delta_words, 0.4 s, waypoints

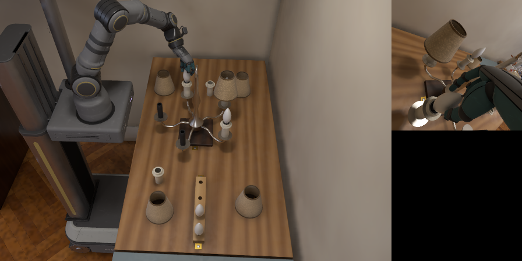R -31 933 1135, 0 100 0, 62 0 -79, 19, tips 6 17 105, 21 58 106, 6 38 58. Base. Camera 1165, 0 76 65, 100 -1 0

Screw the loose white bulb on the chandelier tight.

R right 0 close 19t501517499i501483496m500500499 B500500500
